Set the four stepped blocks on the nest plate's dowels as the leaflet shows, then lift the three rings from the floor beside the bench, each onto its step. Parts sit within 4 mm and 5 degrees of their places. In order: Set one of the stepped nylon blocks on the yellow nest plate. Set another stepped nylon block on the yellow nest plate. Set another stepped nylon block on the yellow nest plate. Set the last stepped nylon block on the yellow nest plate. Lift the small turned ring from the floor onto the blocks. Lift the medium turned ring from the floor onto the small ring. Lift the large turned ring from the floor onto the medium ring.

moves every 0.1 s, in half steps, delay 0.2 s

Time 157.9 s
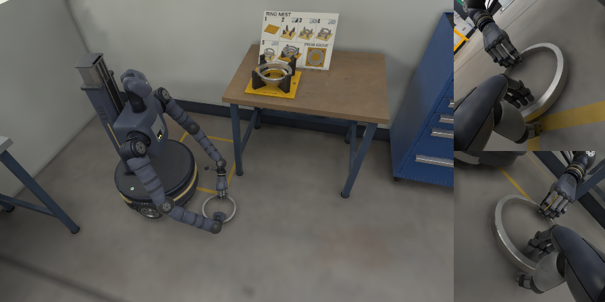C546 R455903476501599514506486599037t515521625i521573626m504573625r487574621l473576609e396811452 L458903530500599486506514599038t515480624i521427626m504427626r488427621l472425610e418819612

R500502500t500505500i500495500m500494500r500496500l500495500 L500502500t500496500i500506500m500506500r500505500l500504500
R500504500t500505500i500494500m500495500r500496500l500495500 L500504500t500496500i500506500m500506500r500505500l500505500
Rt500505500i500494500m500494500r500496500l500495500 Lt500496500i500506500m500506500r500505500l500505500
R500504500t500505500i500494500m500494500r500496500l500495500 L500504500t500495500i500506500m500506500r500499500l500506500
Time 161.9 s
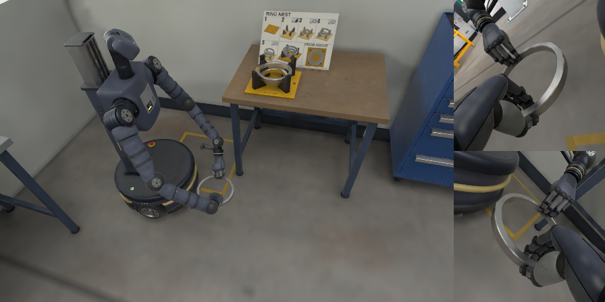C546 R455852476500599514506486599009t516535624i523558626m504559626r488564621l473554609e396758452 L458852530499599486506514599009t515466624i519442626m505441626r487436621l473447609e418767612

R503450496e499456496 L500452502e501458504
R503454496e500456498 L500454500e502458502
R503460496e504458503 L500460502e501460496
R503466496e507464505 L502468500e499464494
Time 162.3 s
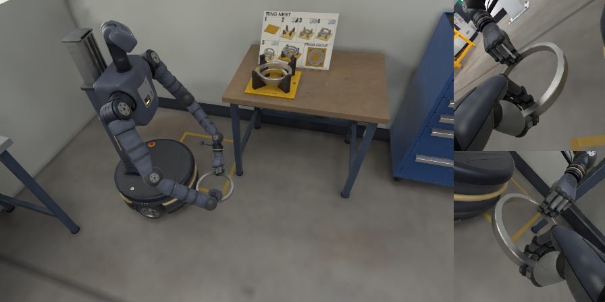C546 R455842476500599514506486599009t516535624i523558626m504559626r488564621l474554609e396749452 L458841530500599486506514599009t515466624i521442626m505441626r488436621l473447609e418758612

R502474498e507480505 L502478502e499480494
Re504492501 Le500492500
L500492502
hold
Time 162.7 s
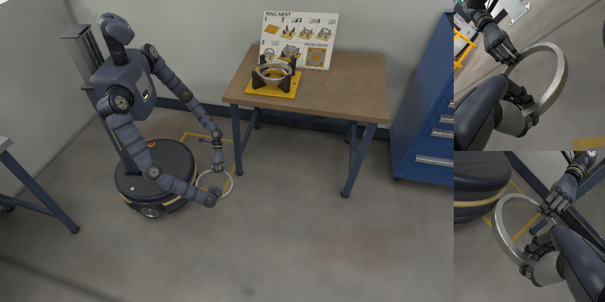C546 R455836476500599514506486599009t516535624i523558626m504559626r488564621l474554609e397742454 L458836530500599486506514599009t515466624i521443626m505441626r488436621l473447609e418750610

hold
R499480508 L498482514500502500500
R494468523500502500500 L496468528
R489452543500504500500 L493454547500502500500
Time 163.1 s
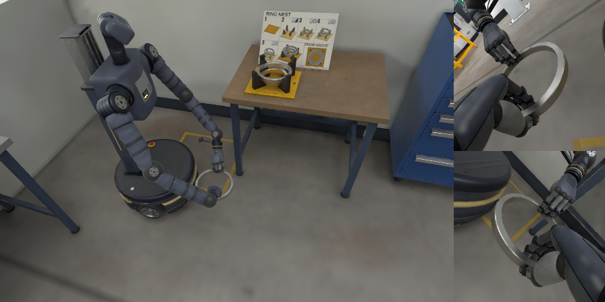C546 R455836476500599514506486599009t516535624i523558626m504559626r488564621l474554609e397742454 L458836530500599486506514599009t515466624i521443626m505441626r488436621l473447609e418750610

R485440556 L490442561500504500500
R481428568500504498500 L489430571
R481420570500506498500e464482456 L489424573498504500500
R481414568e476478460 L489418571
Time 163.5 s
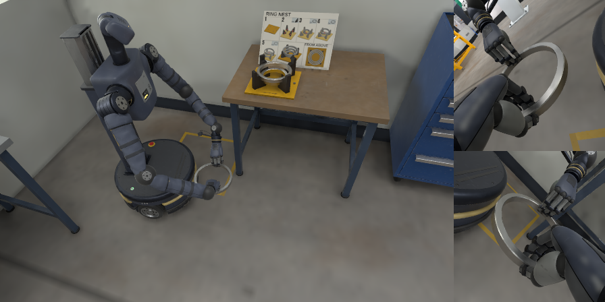C546 R452828485500599514507486599009t516535624i523558626m504559626r488564621l474554609e389741447 L457828539499599487508513599009t515466624i521442626m505441626r488436621l473447609e417749623

R482410562502504500500e485478467 L490412567500504500500
R485404556502504500500e490476470 L491406559
R486400548500504500500e496474471 L492402551500502500500e503450569
R490396539t504534484i497479491e502472474 L493398543500502502500
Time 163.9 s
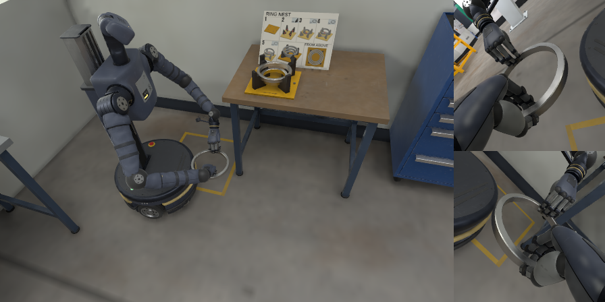C546 R448812500501599513510486599009t516535624i523558626m504559626r488564621l474554609e382738440 L454812553499599486510514598009t515466624i521442626m505441626r488436621l473447609e415742643

R491394531502502500500e506472477 L494394536500502502500
R494390523e508470475 L496390526500502500500
R496388516500502500500i495478490l498501500e512468476 L499390520
R499388508e514466478 L498388512
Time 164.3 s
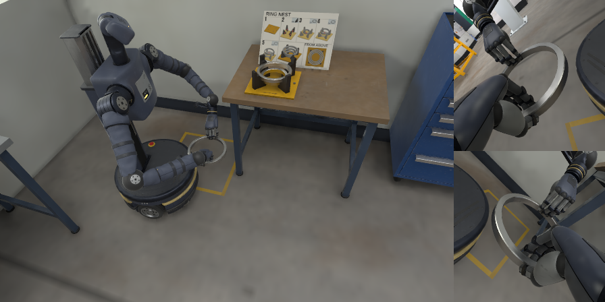C546 R446791509501599513512486598009t517535624i525558626m504559626r488564621l474554609e382732434 L453791563499599486512514598009t515466624i521442626m505441626r488436621l473447609e415732656

R500388502e516464478 L499388506
R500386500e518464478 L499388504t502468485i498522490m499511495r500505498
R500386498e521466483 L500388502
R500388498e523466485 L500388502
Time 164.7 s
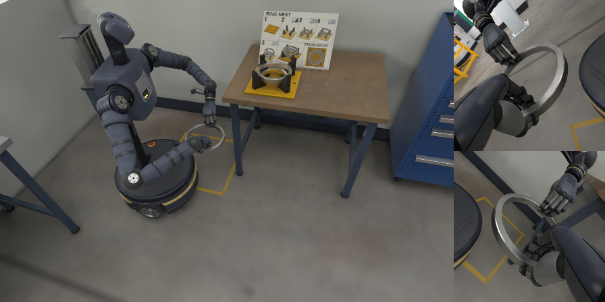C546 R445769512501599513512487598009t516535624i522558626m504559626r488564621l472555609e385726430 L452769565499599486512514598009t515466624i521442626m505441626r488436621l473447609e418723662

R501388496e526464488 L500388502t502467484i494519492m501509496
R501386496e530464490 L499388504
R500386498e533464493 L499388504
R500388498e537462496 L499388504
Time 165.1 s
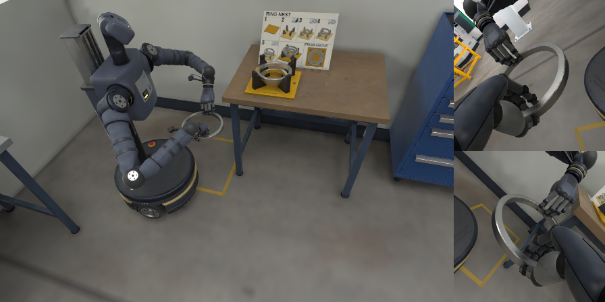C546 R445749512501599513512487598009t516535624i522558626m504560626r488564621l472555609e390719427 L452749565499599486512514598009t516467624i528443626m503441626r488437621l473447609e423716664

R503388496e541462498 L500386502
R503386496e542462501 L500388502i492520491m501510496
R503386496e546456505 L502388502
R504388499e547452507 L504388503t503467484i493522490
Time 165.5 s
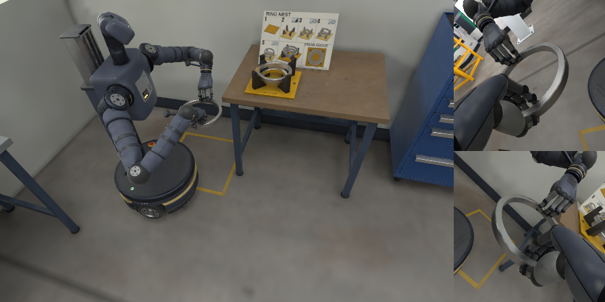C546 R445727512501599513512487598009t516535624i521558626m504560626r488564621l472555609e398711426 L452727565499599486512514598009t516466624i528443627m504441626r488437621l473447609e430708663

R507388497 L508388503
R510396498 L510396502t505468485i497524489m500511495
R510408498 L510410500
R509430497 L510430500
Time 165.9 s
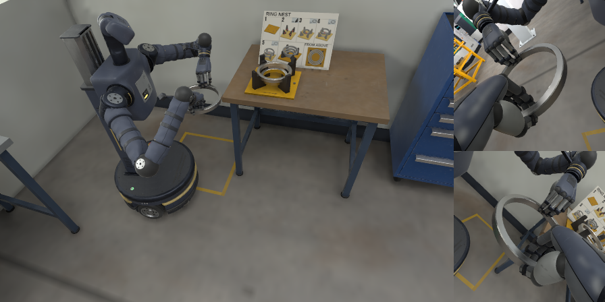C546 R446704512501599513512487598009t516535624i521559626m504560626r488564621l472555609e408702428 L453704565499599486512514598009t513465624i520442627m504441626r488436621l473447609e438699658

R507450497 L508450501500500500500
R505470497 L504472503
hold
L500492502
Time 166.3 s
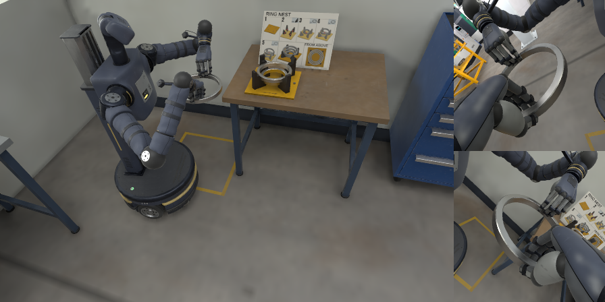C546 R449688511501599513512487598009t516535624i521559626m504560626r488564621l472555609e415694431 L456687565498599486513514598009t514465624i522442627m503441626r488437621l473447609e444692653

hold
hold
Rt504532484 Lt507468485r500504499 B507500501
B519500504
B532500508
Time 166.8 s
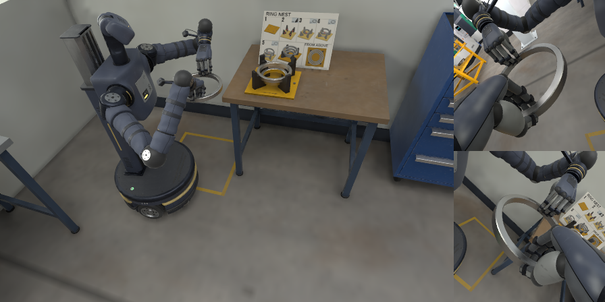C546 R449687511501599513512487598009t516535624i521559626m504560626r488564621l472555609e416694432 L456687565498599486513514598009t514465624i522442627m503441626r488437621l473447609e444692653

B542500511
B551501514
B558501516
B562501515
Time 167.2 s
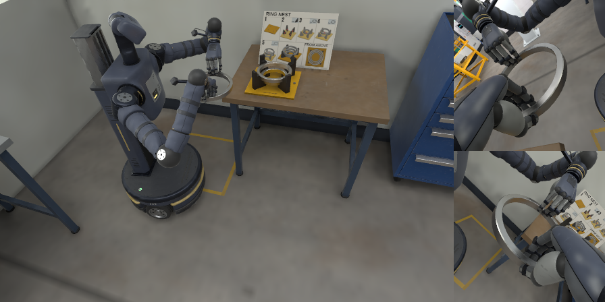C546 R465687511501599513510487599009t516535624i521559626m504560626r488564621l472555609e430694431 L471687565499599486511514598009t514465624i522442627m503441626r488437621l473447609e455692653

B563501515
B560501515
B555501513
B547501511
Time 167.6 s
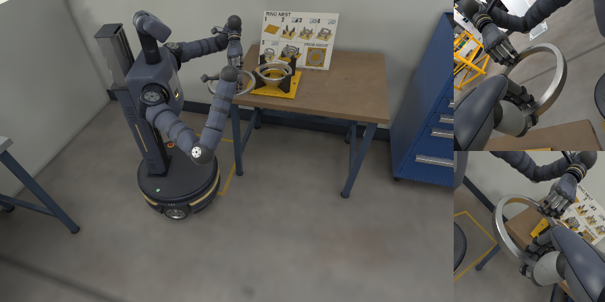C546 R491687514500599513505487599009t516535624i521559626m504560626r488564621l472555609e462694432 L494687567499599486506514599009t514465624i522442627m503441626r488437621l473447609e476692655

B536500508
B524500504
B512500503
hold
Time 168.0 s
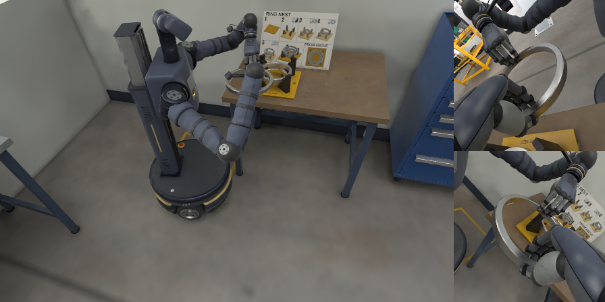C546 R514687516499599513502487599009t516535624i521559626m504560626r488564621l472555609e487694434 L515687570499599486503514599009t514465624i522442627m503441626r488437621l473447609e493692657

R494490499
hold
hold
R506494513500502500500 L510494514500502500500
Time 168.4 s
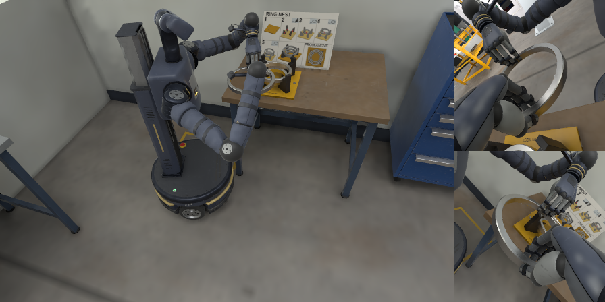C546 R515687517500599513501487599009t516535624i521559626m504560626r488564621l472555609e491694434 L516686571500599486502514599009t514466624i522442627m503441626r488437621l473447609e495692657

R512494528500504500500 L520494527500504500500
R520492544500508500500 L535492546500508500500
R528492557500512500500 L548492558500510500500
R534492568500514498500 L556494567500510500500
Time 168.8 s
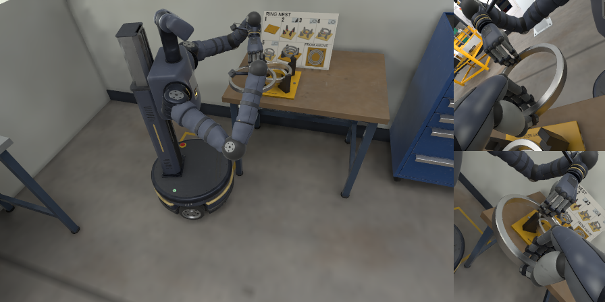C546 R517687521499599513503487599009t516535624i521558626m504559626r488563621l472555609e493694436 L520687574499599486505514599009t514466624i522442627m503441626r488437621l473447609e495692658

R537492575500514498500 L561494574500512498500t507468485
R536492579500514498500 L563492577500514498500
R538492579502514498500 L563492577500512500500e509484493
R538492579502514498500 L563492575500512500500e506466499
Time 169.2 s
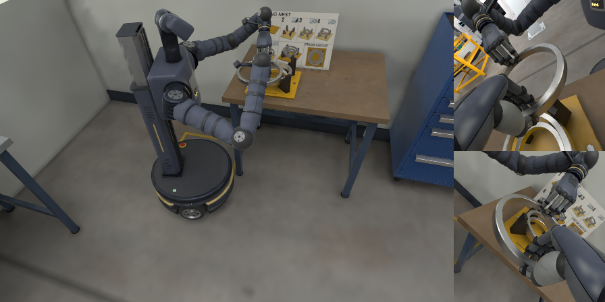C546 R525687536501599512512488598009t516535624i521558626m504559626r488564621l472555609e501691447 L533687589498599486514514598009t515466624i522442627m503441626r488437621l473447609e494692658

R538492579500516498500 L563492575502514498500e511450496
R536492579500516498500e517486535 L563494575502512498500e513444494
R537494577502514498500e523484562 L562496572502512498500e514442488
R534502570500512498500e518494564 L555502563500510498500e515442480
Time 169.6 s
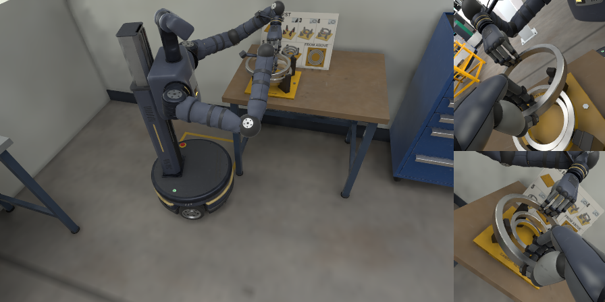C546 R534687554502599512523488597009t516535624i521558626m504559626r488563621l472555609e508688460 L547687606496599486524514596009t515466624i522442627m503441626r488437621l473447609e496686657

R526508557500510498500e513498549 L544508553500508498500e515454480
R513514532502508498500e505504523 L523514532e510478487
R504514511 L508514511502502498500e503498494
R498506500 L500506500e502502498
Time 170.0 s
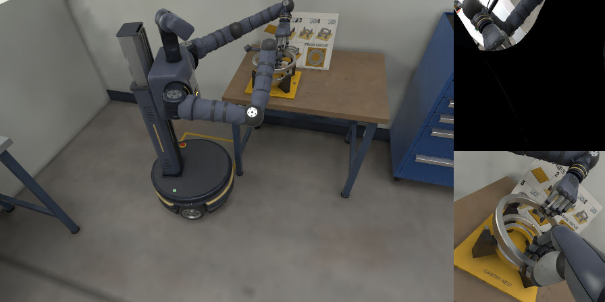C546 R541690568503599512530487595009t516535624i521559626m504559626r488563621l472555609e512686473 L558690619496599486531514594009t515466624i522442626m503441626r488437621l473447609e500675653

R496496497 Le500500500
L496492499
hold
Rt504532485m501488494 Li497524488m501511494r500504498
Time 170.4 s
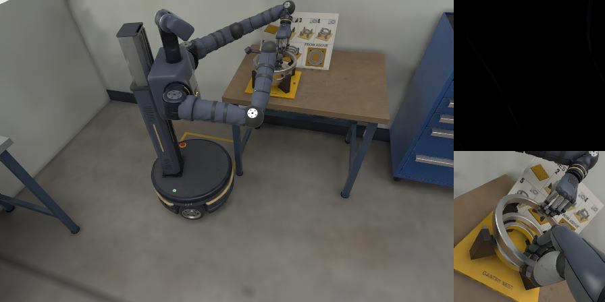C546 R542693568503599513531487594009t516535624i521558626m504559626r488563621l472555609e512688474 L559692619496599487532514594009t515466624i522442626m503441626r488437621l473447609e500675653

R497496495 L496496497
R497502495 L496502497
R497504495 L496504499
R496504497 L496504499
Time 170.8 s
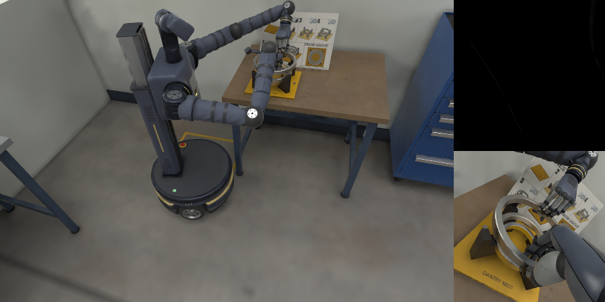C546 R542693568503599513531487594009t516535624i521558626m504559626r488563621l472555609e512688474 L559693619496599487532513594009t515466624i522443626m504441626r488437620l473447609e500675653

R496504497 L496502499
R496502497 L498502500
R496502497 L498502500
R496504497 L498504500
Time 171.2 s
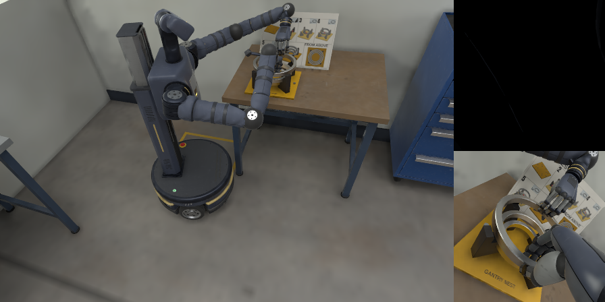C546 R542696568503599513531487594009t516535624i521558626m504559626r488563621l472555609e512690473 L559695619496599487532513594009t515466624i522443626m504441626r488437620l473447609e500677654

R496504497 L496504501
R496504497 L496504501
R496504497 L498502500
R496504497 L498502500
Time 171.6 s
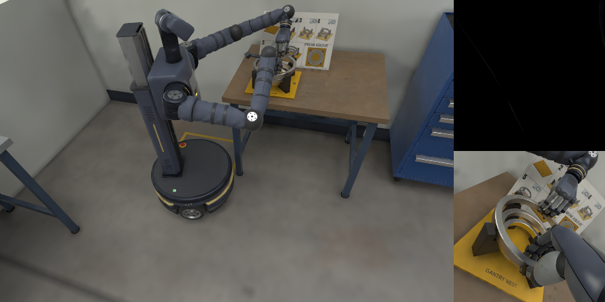C546 R542698568504599513531487594009t516535624i521558626m504559626r488564621l472555609e512691472 L559698619496599487532513594009t515466624i522442626m504441626r488437620l473447609e499678654

R496504497 L498504500
R496504497 L498504502
R496500497 L498500502
R496496497
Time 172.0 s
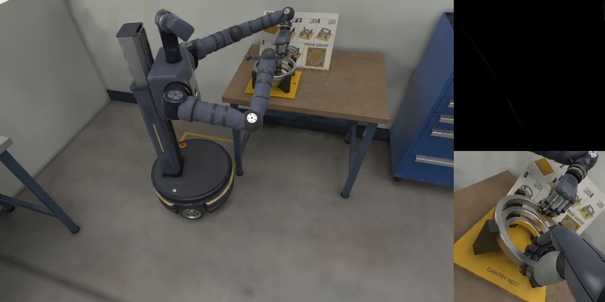C546 R542701568503599513531487594009t516535624i521558626m504559626r488563621l472555609e511693472 L559700619496599487532513594009t515466624i522443626m504441626r488437620l473447609e499679655

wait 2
R496500497t502516494i499488495m500494497r500498499 L496500499t503483494i498513495m501506497r500502499
R496496497t500499500i500499500m500499500r500499500 L496496499t501500500i500501500m500501500r500501500
R496484497t500498500i500501500m500501500r500502500l500502500 L498484500500500502500t500501500i500498500m500498500r500498500l500498500
R497470495t500498500i500503500m500503500r500503500l500503500 L496470499t500502500i501497500m500497500r500497500l500497500
